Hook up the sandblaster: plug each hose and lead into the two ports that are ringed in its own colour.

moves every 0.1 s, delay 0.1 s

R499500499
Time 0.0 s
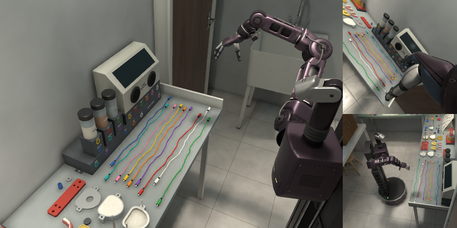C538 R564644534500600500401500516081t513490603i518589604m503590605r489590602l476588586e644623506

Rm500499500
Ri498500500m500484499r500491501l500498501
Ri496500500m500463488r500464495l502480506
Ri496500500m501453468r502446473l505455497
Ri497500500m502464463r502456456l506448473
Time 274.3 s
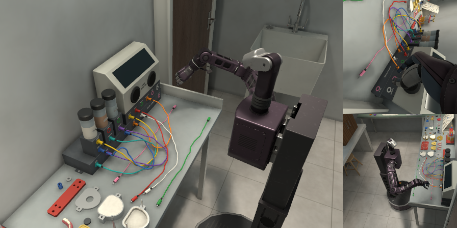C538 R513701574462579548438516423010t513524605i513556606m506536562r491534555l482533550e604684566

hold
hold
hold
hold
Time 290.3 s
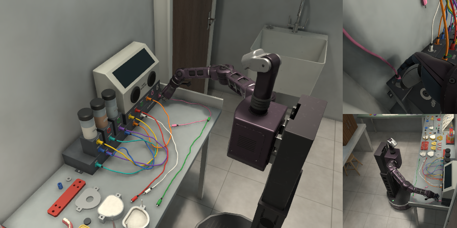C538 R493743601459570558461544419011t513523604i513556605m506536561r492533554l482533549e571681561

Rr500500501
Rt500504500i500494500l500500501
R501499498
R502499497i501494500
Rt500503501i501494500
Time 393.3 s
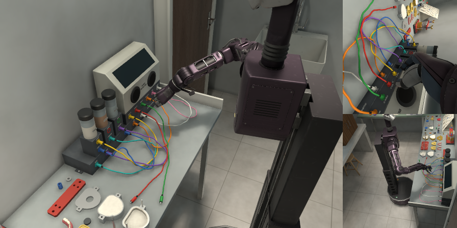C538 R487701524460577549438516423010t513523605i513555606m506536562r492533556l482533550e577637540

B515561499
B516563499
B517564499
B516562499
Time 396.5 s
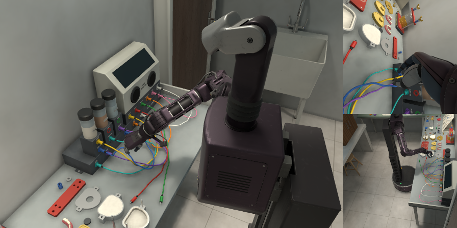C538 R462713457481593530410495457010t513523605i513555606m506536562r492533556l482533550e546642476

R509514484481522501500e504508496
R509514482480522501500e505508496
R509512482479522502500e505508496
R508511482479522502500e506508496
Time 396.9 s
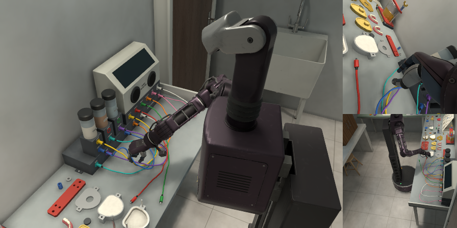C538 R466720450486599507401487491010t513523605i513555606m506536562r492533556l482533550e548646474

R508510481478521502500e506509495
R507508482479520503500e506508495
R507507483479519503500e506507495
R507505483480517502500e506506496
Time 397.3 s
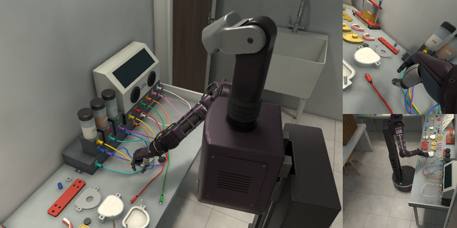C538 R469724442480596482404485526010t513523605i513555606m506536562r492533556l482533550e550649472

R507504484481515502500e506506496
R505503486483514502500e505505496
R504503488485512502500e504505496
R504502490487510502500e504504497
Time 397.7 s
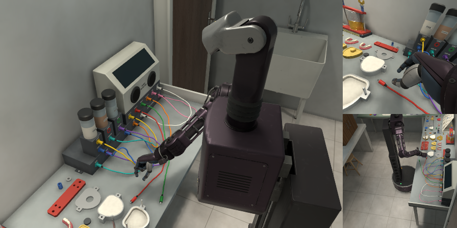C538 R472725434470587460414493551010t513523605i513555606m506536562r492533556l482533550e553653470

R504501491489508501500e504503498
R503500493492506501500e503502498
R501500495494504500500
R500500497497502500500
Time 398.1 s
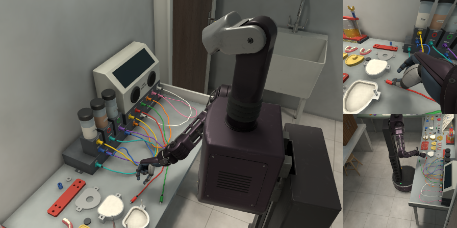C538 R473725432465581453419499559010t513523605i513555606m506536562r492533556l482533550e554654469

hold
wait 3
R499500500
hold
R499500499
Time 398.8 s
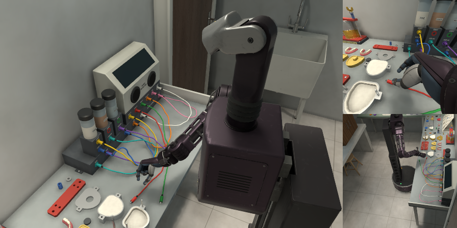C538 R473725431464580452420500560010t513523605i513555606m506536562r492533556l482533550e554654469

hold
hold
R499507499
R498515500
R497522501
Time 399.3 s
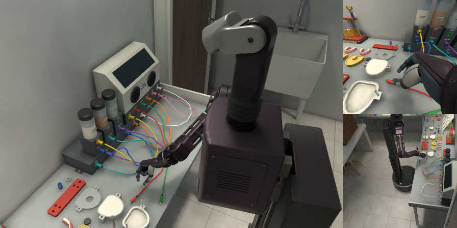C538 R473728431464580452420500560010t513523605i513555606m506536562r492533556l482533550e554655468

R496526501
R496525501
R497521500
R498515500e497510492
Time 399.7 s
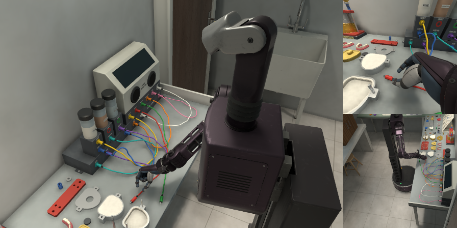C538 R471738432464580452420500560010t513523605i513555606m506536562r492533556l482533550e554662463

R499510500
R499505500
hold
hold
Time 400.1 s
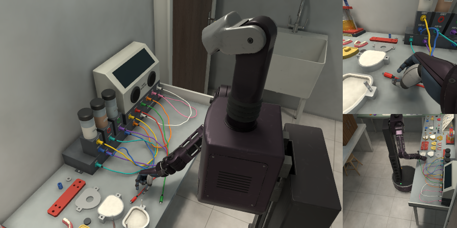C538 R471742432464580452420500560010t513523605i513555606m506536562r492533556l482533550e553665460

hold
R495502496
R491506493
R488510491
R488512491
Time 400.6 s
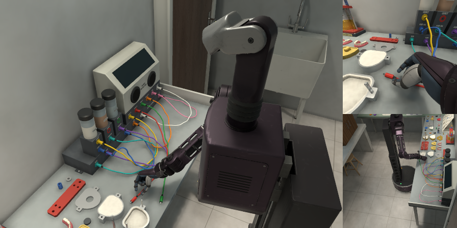C538 R469743431464580452420500560010t513523605i513555606m506536562r492533556l482533550e551667459

R490513493
R495513496
R498510498
R500507499
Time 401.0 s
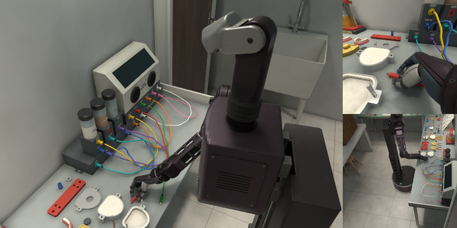C538 R465749429464580452420500560010t513523605i513555606m506536562r492533556l482533550e548672454

hold
R501503499
hold
Rt498500500
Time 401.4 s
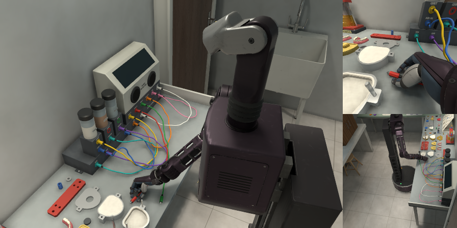C538 R465750429464580452420500560010t514523605i513555606m506536562r492533556l482533550e548673452

Rt498505500i500494500
Rt499505500
Ri500493500
Rt499506499i501492499
Rt499504499i501492499
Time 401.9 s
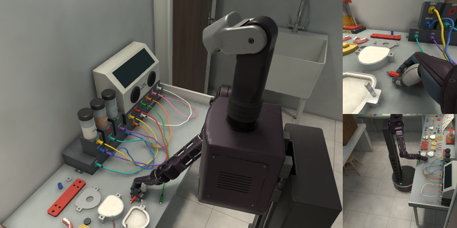C538 R465750429463580452420499560005t514527605i513552606m505536562r492533556l482533550e548673452

Rt499506498i501491497
Rt501517494i503481492m500500498r500500498l500500498
Rt502527488i505472485m500500497
Rt502529486i504471483r500500497l501500498
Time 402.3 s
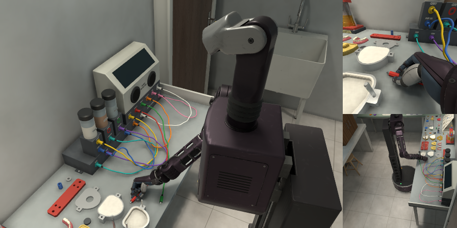C538 R465750429464580452420500560002t514528604i515549606m505536562r492533555l482533550e548673452

Rm500500497l501500498
Ri504471484m500500497r500500498
Rr500500498l500500498
Rm500500497r500500498l500500498
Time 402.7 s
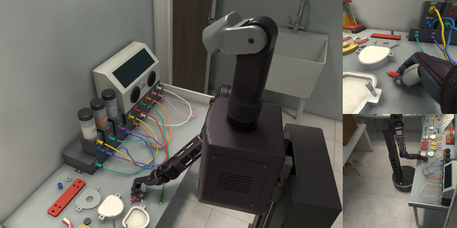C538 R465750428464580452420500560001t514529604i514549606m506536557r492533551l483533546e548673452

R501502500
R502499501m500500497r500500498l500501498
R503494504
R504485507500501500500
R505477510499502499500t503520492i504478490m500501499r500501498l500501499
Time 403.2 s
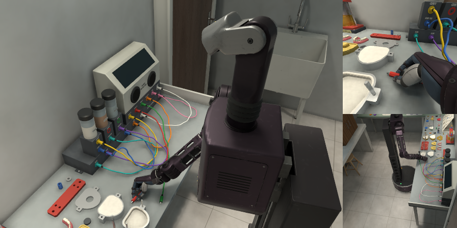C538 R466749429464580452420500560001t513529604i514549606m506536554r492533550l482534544e549672454

R505469512499505498500t502512496i502485495l500501499e501473527
R502463513498509497500t503514495i503484494e499469528
R499461513496513495500t502517494i503481492m500501499r499501499l500501499e498470525
R496460513495515494500t502520492i504478490e497473521
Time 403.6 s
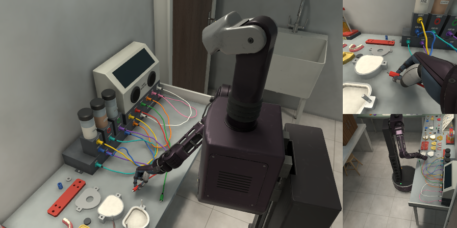C538 R468734436462580454427504568002t514529604i515550606m506537553r492534548l482535543e550658466

R495462511495516495500t502523490i500475487e496477516
R494465511495517495500t506525488i497474485r500501500
R493469512494516495500t509528487i503471484
R493472515494516496500t509528486i504472484
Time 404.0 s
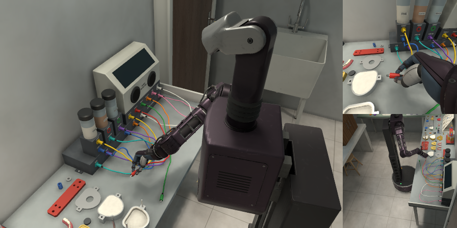C538 R466720441458580457443514581001t510530604i515548606m506538552r491535547l482535543e548651471

R493477518494516496500t509528486
R492482521494516496500t508526488i504476488r500501499
R491487525493517497500t506518493i502484493
R492491528493517497500t504514495i502487495
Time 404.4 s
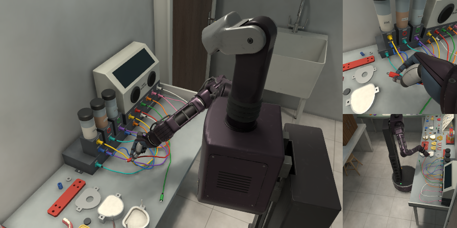C538 R463710449453579460466525590002t514529604i514548606m506538552r492536547l482535543e547646474

R492495531493516498500t501514495
R492499533494516498500
R491501535493517499500t498513496
R491501534493516499500
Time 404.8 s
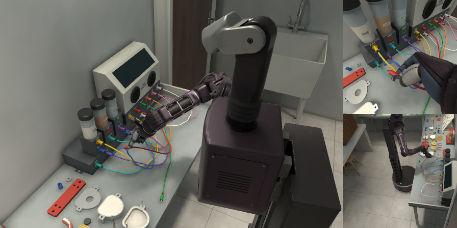C538 R459708463446576465490536593002t518529604i514549606m506538552r492536547l482535543e545643476

R491502533493516499500e492500500
R490503532493517500500e490501499
R487506529493517501500
R484508526493516501500t500515494i502484494
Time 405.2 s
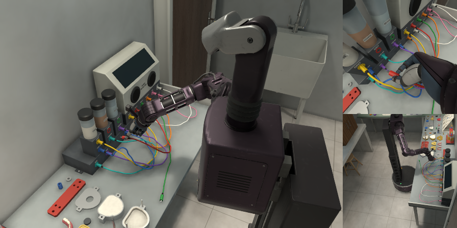C538 R455709478439573470513546588002t516528605i514549606m506538552r492536547l482535543e542643475

R482510520494515501500t501518493i503482492
R480512513495513501500t501521491i503479490
R480512509497510501500t501523490i504476488
R482509507498508501500t502525488i505474486
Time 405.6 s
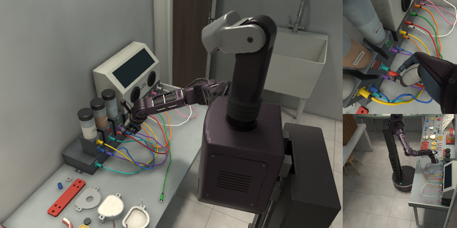C538 R447713487432569477530555578002t516529604i514549606m506538552r492536547l482535543e534649472

R487505505499505501500t502528486i504471484
R492502503t502525489i504474487
R497500501t500516494i503482493
Rt500512496i502486495
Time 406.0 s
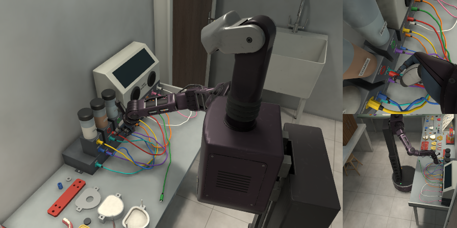C538 R441716490429568481535557574001t515530604i513549606m506538552r492536547l482535543e527653468

hold
hold
hold
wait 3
R498497500
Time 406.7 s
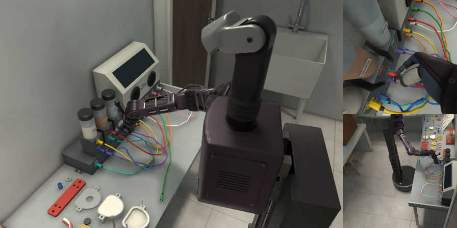C538 R440716490429568481535557574002t515529604i513549606m506538552r492536547l482535543e527653468

R496496501
R495497501
R495498501500499500500
R496499501
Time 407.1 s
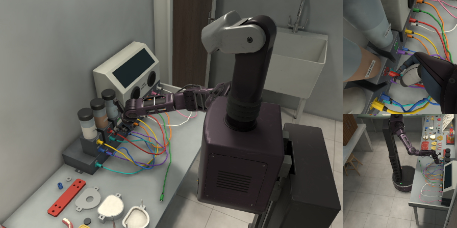C538 R439715491429568481535557574002t515529604i513549606m506538552r492536547l482535543e525653468

R497499501
R498499501t500514495i503483494
Rt501517494i504481492
Rt502520492i504478490
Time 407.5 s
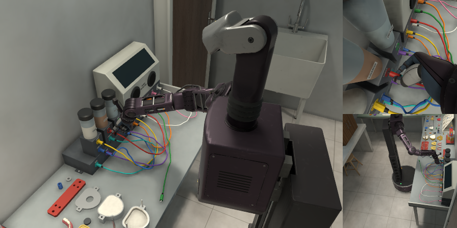C538 R438715492429568481535557574002t513529604i513549606m506538552r492536547l482535543e524653468

Rt503523490i505475488
Rt503525488i505473486
Rt504528486i506471484
R497500499t504527487
